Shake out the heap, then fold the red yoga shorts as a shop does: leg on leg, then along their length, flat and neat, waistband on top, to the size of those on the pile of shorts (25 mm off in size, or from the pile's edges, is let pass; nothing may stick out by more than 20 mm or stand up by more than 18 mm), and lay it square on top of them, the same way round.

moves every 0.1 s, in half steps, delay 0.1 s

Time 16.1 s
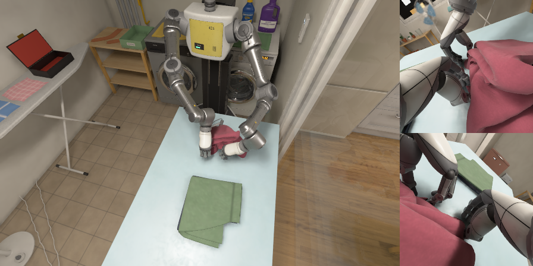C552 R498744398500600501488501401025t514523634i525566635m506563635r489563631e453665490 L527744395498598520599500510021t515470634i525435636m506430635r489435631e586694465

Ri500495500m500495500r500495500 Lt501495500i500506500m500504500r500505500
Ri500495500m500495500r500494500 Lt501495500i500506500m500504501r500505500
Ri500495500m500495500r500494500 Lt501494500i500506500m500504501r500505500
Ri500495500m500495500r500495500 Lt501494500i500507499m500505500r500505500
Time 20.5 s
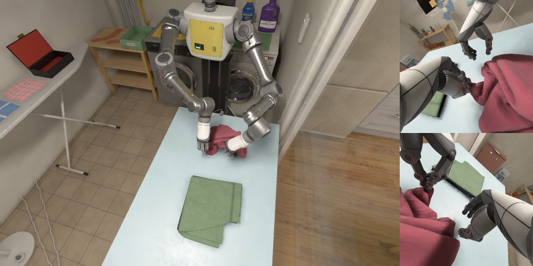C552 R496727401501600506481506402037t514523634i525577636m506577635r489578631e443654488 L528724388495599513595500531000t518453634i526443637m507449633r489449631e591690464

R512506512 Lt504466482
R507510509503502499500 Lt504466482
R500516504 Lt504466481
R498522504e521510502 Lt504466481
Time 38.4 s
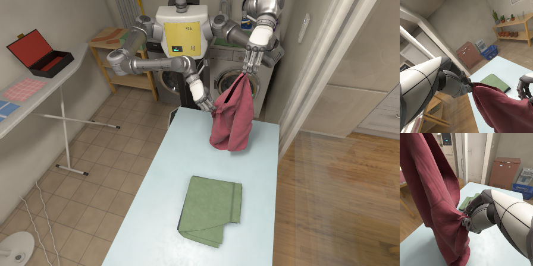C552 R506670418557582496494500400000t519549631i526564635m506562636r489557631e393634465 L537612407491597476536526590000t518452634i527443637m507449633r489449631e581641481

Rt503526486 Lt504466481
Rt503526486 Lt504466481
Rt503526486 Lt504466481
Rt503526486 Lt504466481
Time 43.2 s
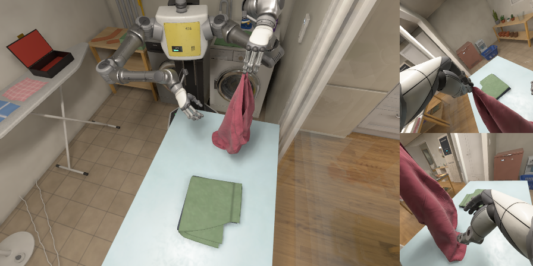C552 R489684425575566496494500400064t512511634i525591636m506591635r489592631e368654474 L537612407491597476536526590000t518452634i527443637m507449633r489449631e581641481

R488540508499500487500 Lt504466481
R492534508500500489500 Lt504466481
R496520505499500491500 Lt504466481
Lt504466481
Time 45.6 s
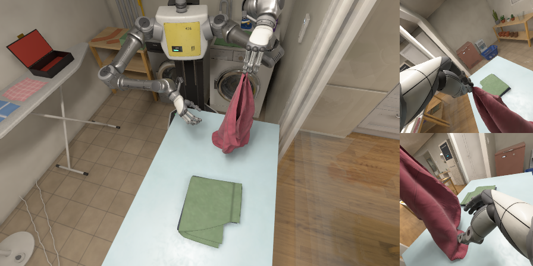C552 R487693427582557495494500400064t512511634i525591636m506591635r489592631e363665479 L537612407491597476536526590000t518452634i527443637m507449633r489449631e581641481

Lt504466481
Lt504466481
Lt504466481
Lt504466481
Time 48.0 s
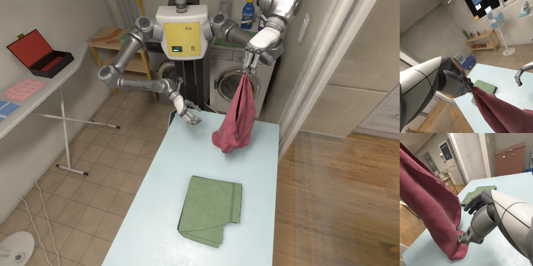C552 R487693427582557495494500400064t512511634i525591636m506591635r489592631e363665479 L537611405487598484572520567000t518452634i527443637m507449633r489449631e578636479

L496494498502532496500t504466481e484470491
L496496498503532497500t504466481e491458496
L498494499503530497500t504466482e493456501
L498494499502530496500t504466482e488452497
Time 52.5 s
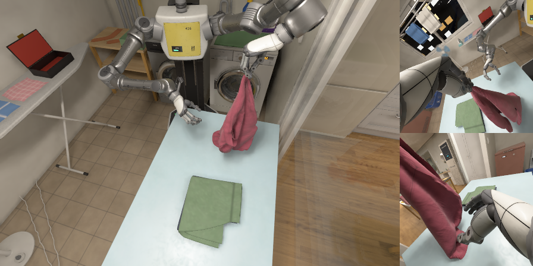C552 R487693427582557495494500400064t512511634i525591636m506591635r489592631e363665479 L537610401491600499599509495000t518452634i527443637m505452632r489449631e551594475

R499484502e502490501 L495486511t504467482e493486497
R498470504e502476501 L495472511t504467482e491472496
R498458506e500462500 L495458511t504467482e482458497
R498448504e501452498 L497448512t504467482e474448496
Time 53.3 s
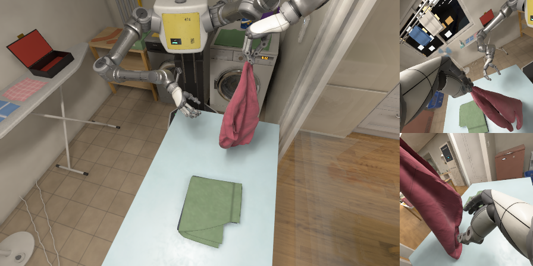C552 R487678427582557495494500400064t512511634i525591636m506591635r489592631e363652479 L537594401491600499599509495000t518452634i527443637m505452632r489449631e548580475

R500452504e503454499 L496452509t504467482e497458497
R498454504e503454499 L496454509t504467482e497458497
R497452503e503452499 L495452511t504467482e496458498
R497452503e501452498 L495454511t504467482e496458498
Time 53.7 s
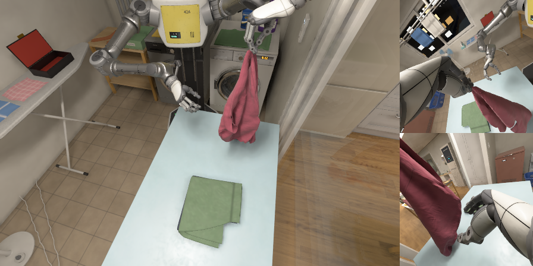C552 R487668427582557495494500400064t512511634i525591636m506591635r489592631e363642479 L537585401491600499599509495000t518452634i527443637m505452632r489449631e548570475

R498450504e503452499 L495452511t504467482e496458498
R499450502e503452497 L495452511t504467482e496458498
R499452502e503454499 L497454512t504467482e497458497
R498460504e503458499 L497462512t504467482e502464496
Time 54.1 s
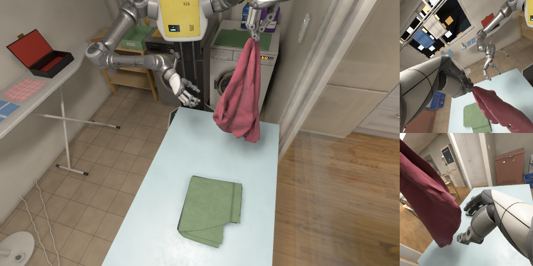C552 R487658427582557495494500400064t512511634i525591636m506591635r489592631e363632479 L537575401491600499599509495000t518452634i527443637m505452632r489449631e548560475

R498472504e502468501 L495472511t504467482e514478497
R498486504e503484499 L495486511t504467482e516496498
Re503494499 Lt504467482
Lt504467482
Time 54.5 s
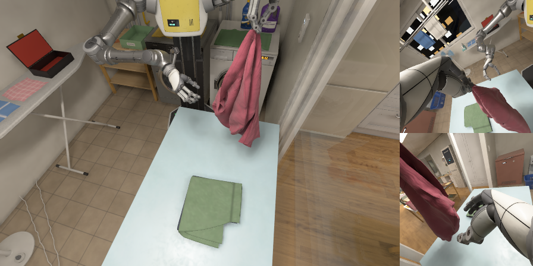C552 R487653427582557495494500400064t512511634i525591636m506591635r489592631e363626479 L537570401491600499599509495000t518452634i527443637m505452632r489449631e551554475

Lt504467482
Lt504467482
Lt504467482
Lt504467482
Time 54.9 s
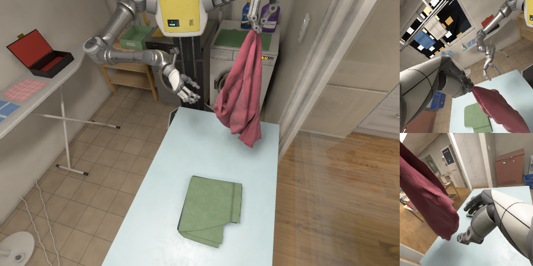C552 R487653427582557495494500400064t512511634i525591636m506591635r489592631e363626479 L537570401491600499599509495000t518452634i527443637m505452632r489449631e552555475

Lt504467482
Lt504467482
L495500511t504467482
Lt504467482
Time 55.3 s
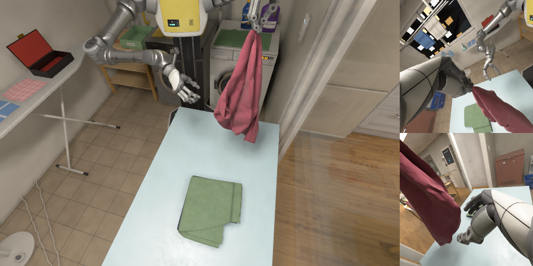C552 R487653427582557495494500400064t512511634i525591636m506591635r489592631e363626479 L537570401491600499599509495000t518452634i527443637m505452632r489449631e552555475

Lt504467482
Lt504467482
Lt504467482
Lt504467482
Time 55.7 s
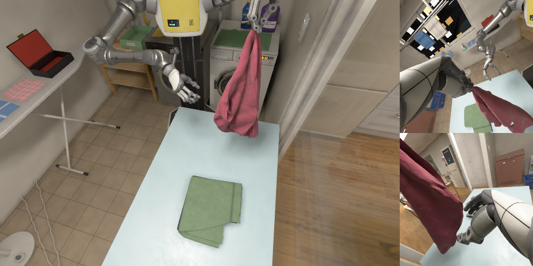C552 R487653427582557495494500400064t512511634i525591636m506591635r489592631e363626479 L537570401491600499599509495000t518452634i527443637m505452632r489449631e552555475

Lt504467482
Lt504467482
Lt504467482
Lt504467482
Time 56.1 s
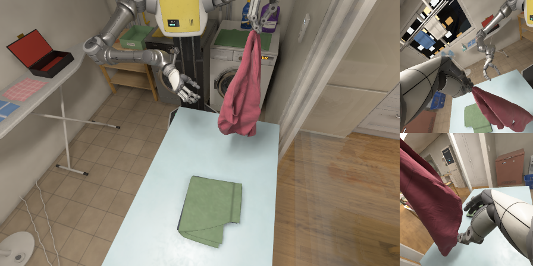C552 R487653427582557495494500400064t512511634i525591636m506591635r489592631e363626479 L537570401491600499599509495000t518452634i527443637m505452632r489449631e552555475

Lt504467482
Lt504467482
Lt504467482
Lt504467482
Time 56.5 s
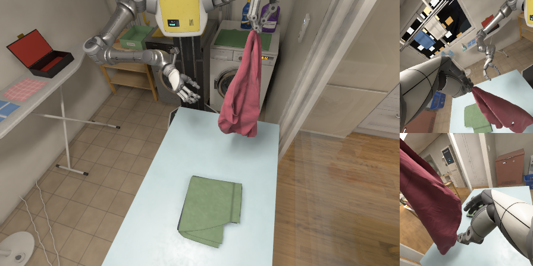C552 R487653427582557495494500400064t512511634i525591636m506591635r489592631e363626479 L537570401491600499599509495000t518452634i527443637m505452632r489449631e552555475

Lt504467482
Lt504467482
Lt504467482
Lt504467482
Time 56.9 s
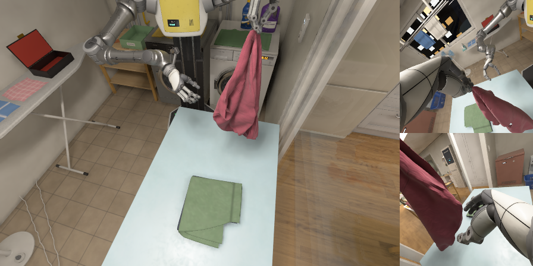C552 R487653427582557495494500400064t512511634i525591636m506591635r489592631e363626479 L537570401491600499599509495000t518452634i527443637m505452632r489449631e552555475

Lt504467482
Lt504467482
Lt504467482
Lt504467482
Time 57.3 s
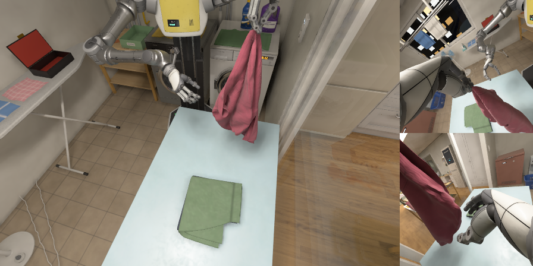C552 R487653427582557495494500400064t512511634i525591636m506591635r489592631e363626479 L537570401491600499599509495000t518452634i527443637m505452632r489449631e552555475

Lt504467482
Lt504467482
Lt504467482
Lt504467482
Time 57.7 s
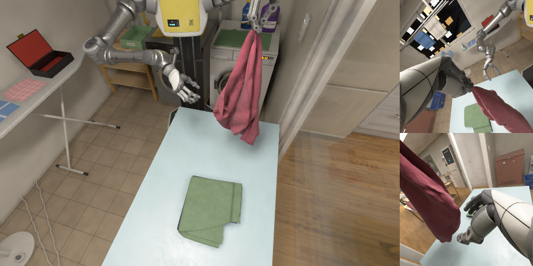C552 R487653427582557495494500400064t512511634i525591636m506591635r489592631e363626479 L537570401491600499599509495000t518452634i527443637m505452632r489449631e552555475

Lt504467482
Lt504467482
Lt504467482
Lt504467482
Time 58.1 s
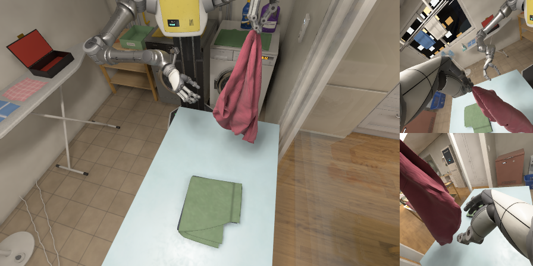C552 R487653427582557495494500400064t512511634i525591636m506591635r489592631e363626479 L537570401491600499599509495000t518452634i527443637m505452632r489449631e552555475

Lt504467482
Lt504467482
Lt504467482
Lt504467482
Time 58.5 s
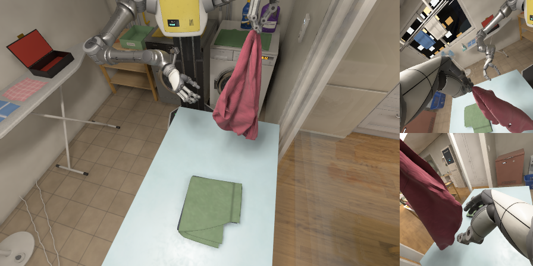C552 R487653427582557495494500400064t512511634i525591636m506591635r489592631e363626479 L537570401491600499599509495000t518452634i527443637m505452632r489449631e552555475

Lt504467482
Lt504467482
Lt504467482
Lt504467482
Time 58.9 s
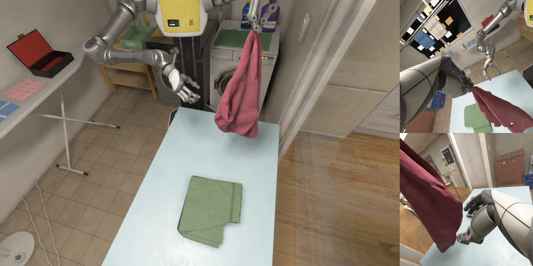C552 R487653427582557495494500400064t512511634i525591636m506591635r489592631e363626479 L537570401491600499599509495000t518452634i527443637m505452632r489449631e552555475

Lt504467482
Lt504467482
Lt504467482
Lt504467482
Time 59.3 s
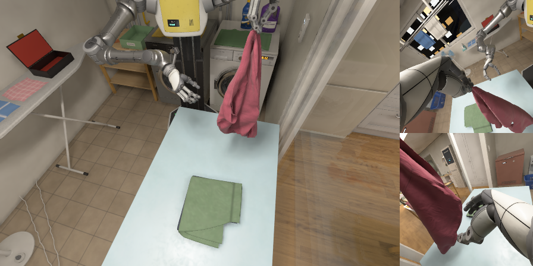C552 R487653427582557495494500400064t512511634i525591636m506591635r489592631e363626479 L537570401491600499599509495000t518452634i527443637m505452632r489449631e552555475

Lt504467482
Lt504467482
Lt504467482
Lt504467482
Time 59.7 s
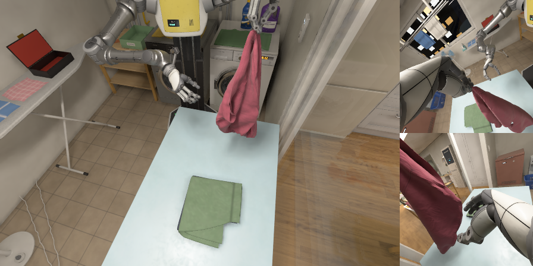C552 R487653427582557495494500400064t512511634i525591636m506591635r489592631e363626479 L537570401491600499599509495000t518452634i527443637m505452632r489449631e552555475

Lt504467482
Lt504467482
Lt504467482
Lt504467482
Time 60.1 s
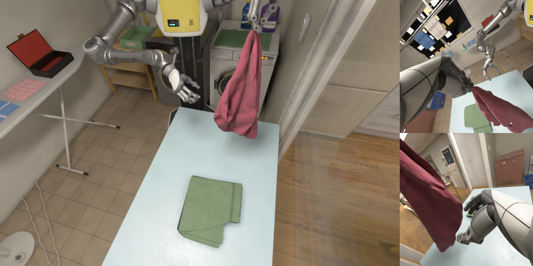C552 R487653427582557495494500400064t512511634i525591636m506591635r489592631e363626479 L537570401491600499599509495000t518452634i527443637m505452632r489449631e552555475

Lt504467482
Lt504467482
Lt504467482
Lt504467482
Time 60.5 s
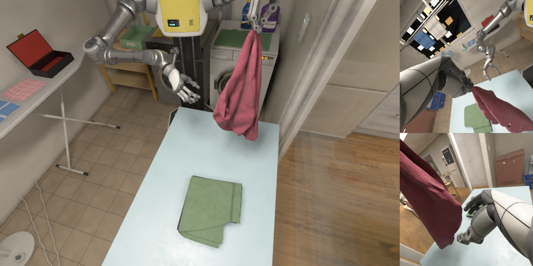C552 R487653427582557495494500400064t512511634i525591636m506591635r489592631e363626479 L537570401491600499599509495000t518452634i527443637m505452632r489449631e552555475

Lt504467482
Lt504467482
Lt504467482
Lt504467482
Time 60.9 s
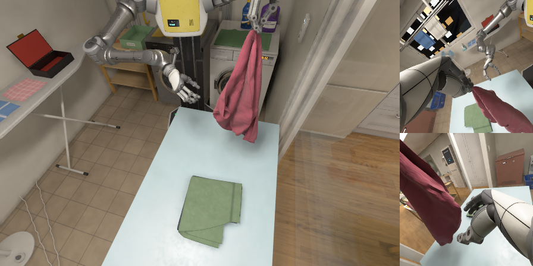C552 R487653427582557495494500400064t512511634i525591636m506591635r489592631e363626479 L537570401491600499599509495000t518452634i527443637m505452632r489449631e552555475

Lt504467482
Lt504467482
Lt504467482
Lt504467482
Lt504467482
Lt504467482
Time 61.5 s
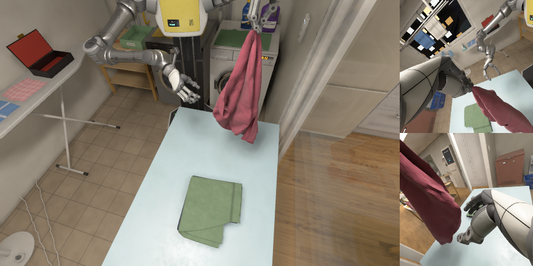C552 R487653427582557495494500400064t512511634i525591636m506591635r489592631e363626479 L537570401491600499599509495000t518452634i527443637m505452632r489449631e552555475

Lt504467482
Lt504467482
Lt504467482
Lt504467482
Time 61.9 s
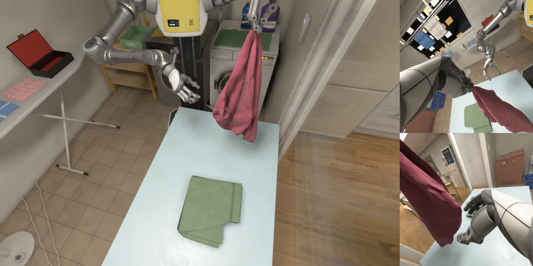C552 R487653427582557495494500400064t512511634i525591636m506591635r489592631e363626479 L537570401491600499599509495000t518452634i527443637m505452632r489449631e552555475

Lt504467482
Lt504467482
Lt504467482
Lt504467482
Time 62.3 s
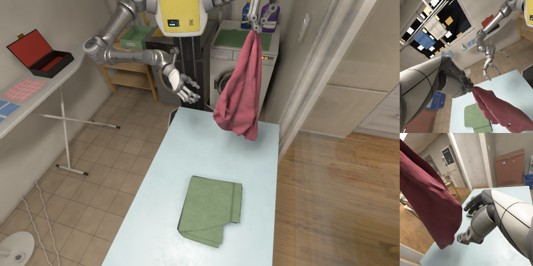C552 R487653427582557495494500400064t512511634i525591636m506591635r489592631e363626479 L537570401491600499599509495000t518452634i527443637m505452632r489449631e552555475

Lt504467482
Lt504467482
Lt504467482
Lt504467482
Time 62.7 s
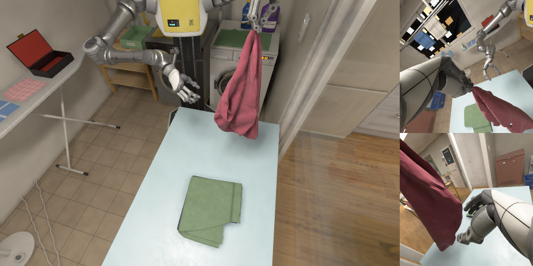C552 R487653427582557495494500400064t512511634i525591636m506591635r489592631e363626479 L537570401491600499599509495000t518452634i527443637m505452632r489449631e552555475

Lt504467482
Lt504467482
Lt504467482
Lt504467482
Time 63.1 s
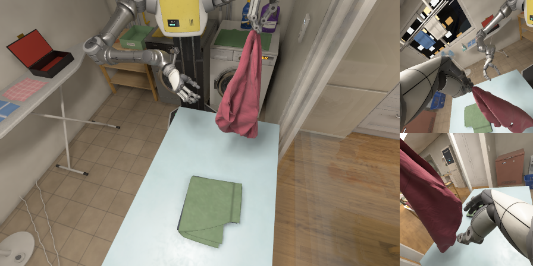C552 R487653427582557495494500400064t512511634i525591636m506591635r489592631e363626479 L537570401491600499599509495000t518452634i527443637m505452632r489449631e552555475

Lt504467482
Lt504467482
Lt504467482
Lt504467482
Lt504467482
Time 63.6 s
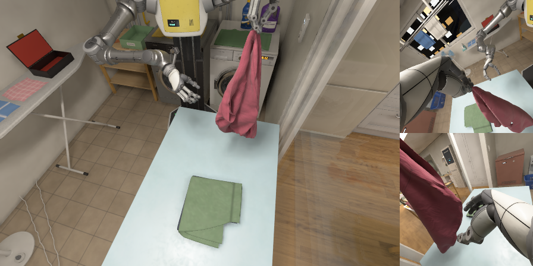C552 R487653427582557495494500400064t512511634i525591636m506591635r489592631e363626479 L537570401491600499599509495000t518452634i527443637m505452632r489449631e552555475

Lt504467482
Lt504467482
Lt504467482
Lt504467482
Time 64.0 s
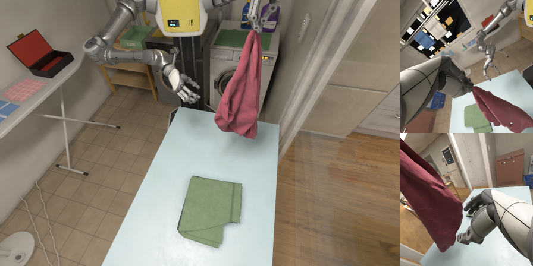C552 R487653427582557495494500400064t512511634i525591636m506591635r489592631e363626479 L537570401491600499599509495000t518452634i527443637m505452632r489449631e552555475

Lt504467482
Lt504467482
Lt504467482
Lt504467482
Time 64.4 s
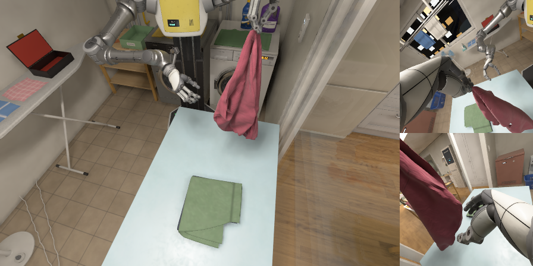C552 R487653427582557495494500400064t512511634i525591636m506591635r489592631e363626479 L537570401491600499599509495000t518452634i527443637m505452632r489449631e552555475

Lt504467482
Lt504467482
Lt504467482
Lt504467482
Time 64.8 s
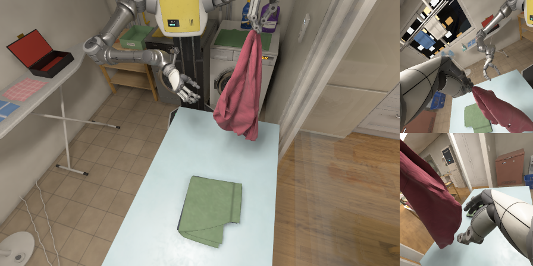C552 R487653427582557495494500400064t512511634i525591636m506591635r489592631e363626479 L537570401491600499599509495000t518452634i527443637m505452632r489449631e552555475

Lt504467482
Lt504467482
Lt504467482
Lt504467482
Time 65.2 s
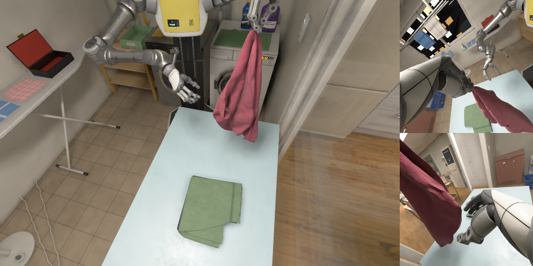C552 R487653427582557495494500400064t512511634i525591636m506591635r489592631e363626479 L537570401491600499599509495000t518452634i527443637m505452632r489449631e552555475

Lt504467482
Lt504467482
Lt504467482
Lt504467482
Lt504467482
Lt504467482
